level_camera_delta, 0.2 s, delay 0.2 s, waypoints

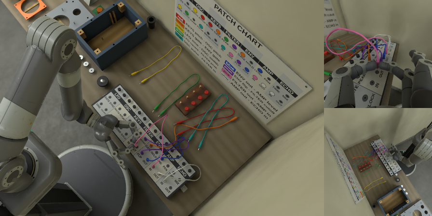R -128 1089 209, 84 29 -46, -48 1 -88, 3, tips 0 -15 159, 30 93 177, 0 11 161, -30 94 177. Base. Camera 1184, -2 95 32, 100 2 0

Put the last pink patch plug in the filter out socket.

R500512500500500499497t500509494i500500500m500486492r500500500 B500500501
